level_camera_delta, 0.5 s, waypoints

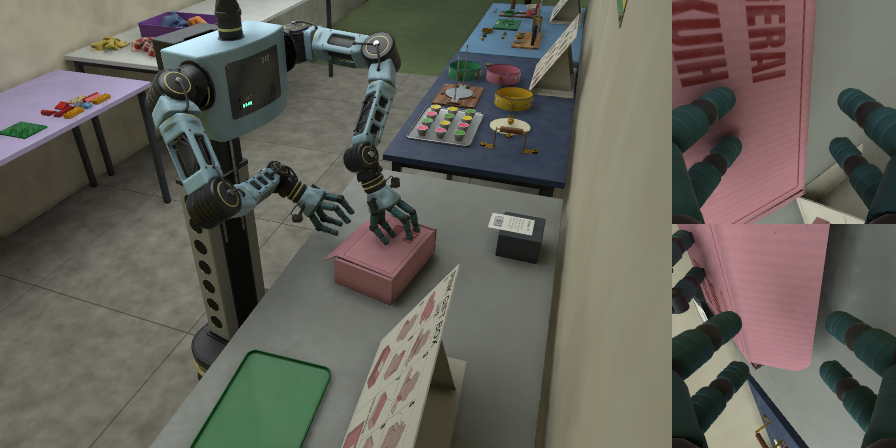R -8 835 1229, 81 56 -18, -48 81 33, 51, tips 19 -33 131, 19 33 131, -19 33 131, -19 -32 131. L 140 804 1119, 44 85 -30, 70 -53 -48, 62, tips 18 41 131, 19 -38 131, -19 -37 131, -19 40 131. Base. Camera 919, -2 57 82, 100 3 0

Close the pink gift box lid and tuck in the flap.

R478461515485499477499t500500500i500500500m500500500r500500500 L512496496500498500550t500525500i500451489m500450488r500526500 B500500500
